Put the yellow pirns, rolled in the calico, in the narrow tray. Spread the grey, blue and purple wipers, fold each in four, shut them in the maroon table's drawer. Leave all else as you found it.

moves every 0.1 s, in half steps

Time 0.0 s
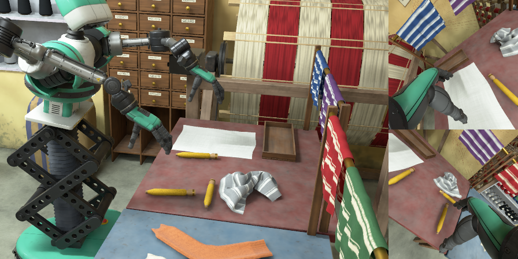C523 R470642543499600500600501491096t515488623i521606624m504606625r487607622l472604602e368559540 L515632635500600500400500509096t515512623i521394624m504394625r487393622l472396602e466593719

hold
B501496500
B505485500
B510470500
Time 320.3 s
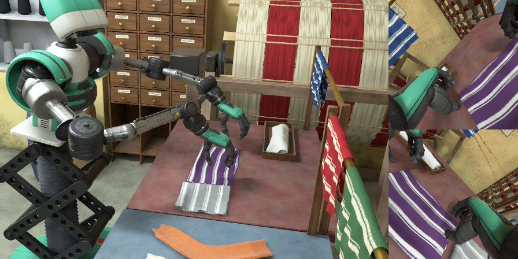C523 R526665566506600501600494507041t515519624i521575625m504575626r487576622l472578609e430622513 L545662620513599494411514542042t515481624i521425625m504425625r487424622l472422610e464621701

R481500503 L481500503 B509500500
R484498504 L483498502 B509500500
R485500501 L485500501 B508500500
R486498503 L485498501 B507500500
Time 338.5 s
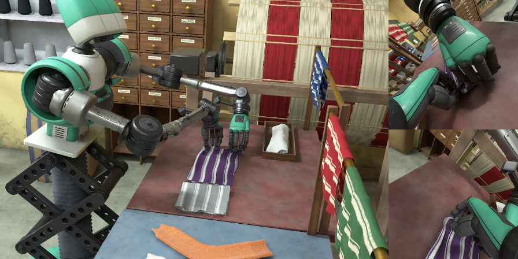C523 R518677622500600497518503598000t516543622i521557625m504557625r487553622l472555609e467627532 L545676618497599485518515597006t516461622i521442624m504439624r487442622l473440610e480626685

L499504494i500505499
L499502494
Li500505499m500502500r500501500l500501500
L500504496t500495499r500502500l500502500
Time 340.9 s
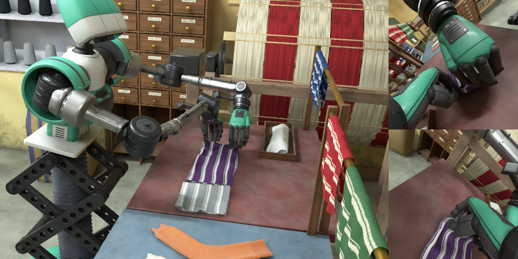C523 R517669617500600500519500598000t516543622i521557625m504557625r487553622l472555609e467626525 L544668612498599489518512598002t516459622i521443625m504442625r487446622l473445610e482623684

R492466459506500499500 L492466459510500497500t500492497r500502500e517476484
R491468457507500501500 L493466456512500498500i499508497m501504498l500501500
R490472451509500500500 L491470453512500498500
R489476449509498500500e478498446 L491474448511500499500
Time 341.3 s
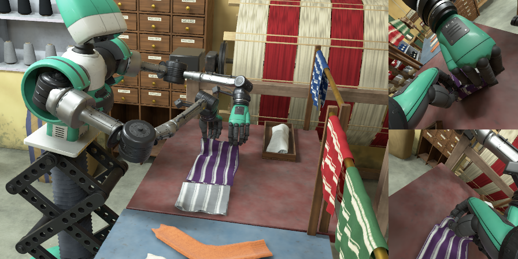C523 R516663608501600505519495598000t516543622i521557625m504557625r487553622l472555609e463625515 L542661603499600497518504598002t516459622i521443625m504443625r487447622l473445610e485619679

R490482444508500498500 L490480444510500497500m500503499
R489486442506500499500 L489484440512500496500i500508498
R489494440507500501500 L488490439512500498500
R487498441509500500500 L488496439512500498500
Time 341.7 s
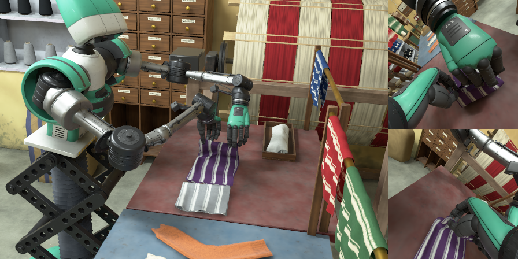C523 R514660597502599510518489598000t516543622i521557625m504557625r487553622l472555609e457626504 L540658592501600505518495598002t516460623i521443625m504443625r487447622l473446610e489616672

R489506440509500500500 L490504439512500498500t500490497
R489512442508500498500 L489510442512500496500m500503499
R489518445508498498500 L488516443512500496500l500501500e512490450
R488522448509498500500 L490520447512500496500i499508497m500504499r501502500
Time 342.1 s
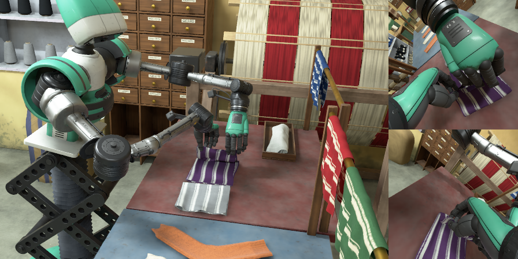C523 R511662586504599517518483597000t516543622i521557625m504557625r487553622l472555609e449628496 L538660580502599513518486597002t516460623i521443626m504443625r487447622l472446610e491615661

R491522450509500500500 L491522448512500496500
R492524455506500499500 L492522452510500497500t500489496
R493522461504500500500 L492522459508500498500l500501500
R494522467504500500500e474502482 L493522465506500499500i500509497
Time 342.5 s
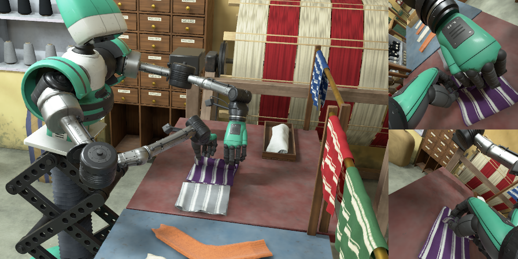C523 R510667576504598522518478596000t516543622i521557625m504557625r487553622l472555609e441631490 L536665570504598521518479596001t516460623i521443626m504444625r488448622l472447610e492614651

R495522473504500500500e478500484 L494522472504500500500
R494522476 L497522477504500498500
R496522480 L496522480504500498500
R497520481502500499500 L497518481504500498500
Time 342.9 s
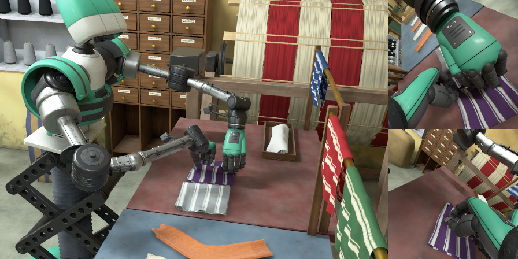C523 R509671571504597524518476595000t516543622i521557625m504557625r487553622l472555609e438631488 L535669565504597524517476595001t516460623i522444626m504444625r488448622l472447610e492615644

R496516484 L496514484
R498514488 L498512488502500499500
R498508492 L498510492
R499506494 L499506494
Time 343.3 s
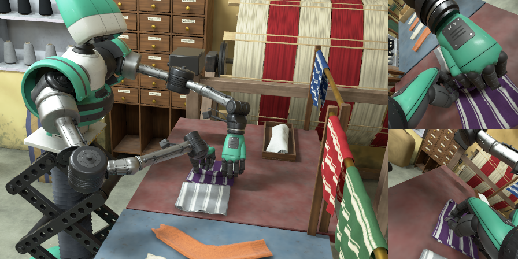C523 R508674569505597525518475595000t516543622i521557625m504557625r487553622l472555609e436632487 L534672563505597525518474595001t516460623i522444626m504444625r488448622l472447610e491616641

hold
hold
R498500501502500499500 L498500501
hold
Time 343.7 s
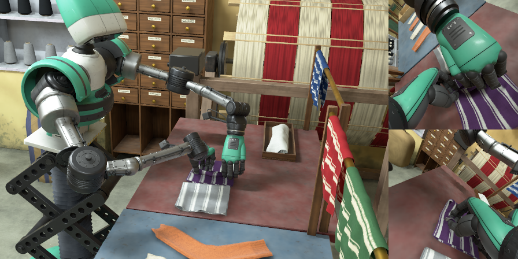C523 R508674568505597525518474595000t516543622i521557625m504557625r487553622l472555609e435632487 L534672562505597525517474595001t516460623i522444626m504444625r488448622l472447610e491616640

hold
R500498500
hold
hold
R500498500
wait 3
R498498496t500507498i499494498 L501498497t500490496i499507497l500499500
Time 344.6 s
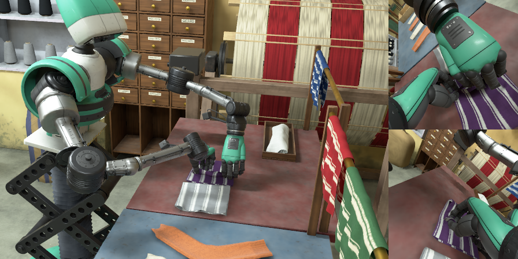C523 R508674568505597525518474595000t516543622i521557625m504557625r487553622l472555609e435632487 L534672562505597525517474595001t516460623i522444626m504444625r488448622l472447610e491616641

R499498494t499500500i499498499m500499500r500503500l500503500 L499498494t500496499i499503499m500501499r500497499l500496500
R498498492t499491501i500504500m500504500r501508500l500506500 L498496492t499506501i499496500m500495500r500493499l500490500
R498498492t499491502i500503500m500503500l501506500 L498498492i500497500m500497500l500495500
R498498492t499485501i500509500m501509500r501508500l500508500 L498498492t499512501i500491500m500491500r500492500l499489500
